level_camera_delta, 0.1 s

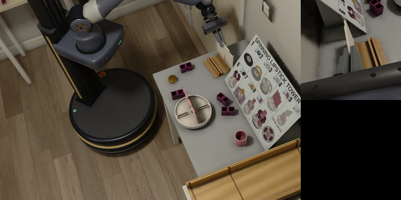R 115 1510 1253, 33 62 -71, -91 0 -42, 4. Base. Camera 1636, -13 83 53, 99 15 0

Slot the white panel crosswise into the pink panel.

R500493500500500500497
